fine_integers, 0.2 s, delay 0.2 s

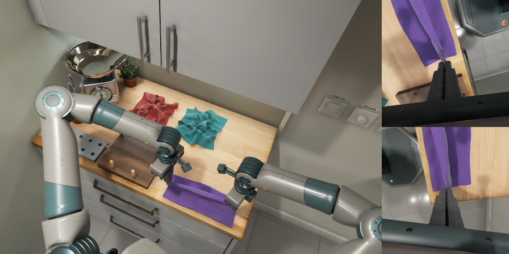R 472 -109 110, 1 0 -100, 97 -26 1, 2. L 462 155 110, 1 0 -100, -99 17 -1, 2. Base. Camera 19 -74 1092, 57 20 -79, 41 -91 6
47217,-10894,10978,24949,19075,110,210,46205,15512,11048,-20188,23974,-8,213,0,0,0

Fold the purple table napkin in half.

40469,-10954,14372,24965,19078,30,437,39393,15412,14352,-20201,23976,-2,274,1,1,1
